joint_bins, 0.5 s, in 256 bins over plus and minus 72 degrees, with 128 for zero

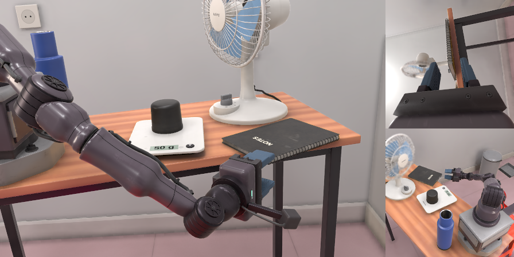R joints 51 114 60 37 26 68 -40, 535 -121 6, 62 79 0, 0 0 -100, 45. Camera 429 -762 330, -3 94 -34, 100 0 -7

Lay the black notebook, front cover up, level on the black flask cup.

124 128 130 132 130 120 126 122
